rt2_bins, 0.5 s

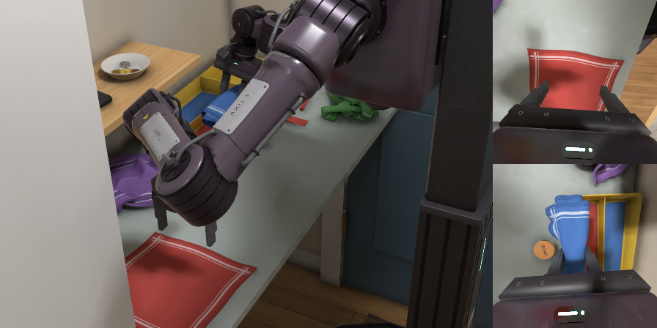R 508 -212 119, 22 12 -97, 98 0 22, 36. L 348 247 92, 0 0 -100, -100 0 0, 100. Base. Camera -323 1167 995, 42 -72 -55, -88 -48 -3

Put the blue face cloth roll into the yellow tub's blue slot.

0 210 115 124 128 108 128 176 128 128 128 128 128 128 23 128 128 128
